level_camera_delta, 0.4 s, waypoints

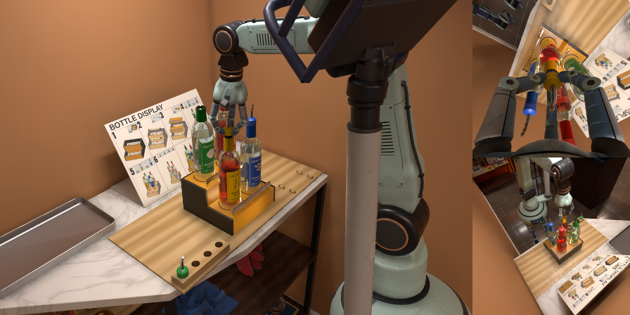R -24 480 970, -5 100 4, -78 -7 62, 24, tips 0 -18 145, 18 11 146, -18 11 146. Base. Camera 806, 0 51 86, 100 1 0

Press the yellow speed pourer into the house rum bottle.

R500521500500500500501t500529481i459479465m541479466 B500500500
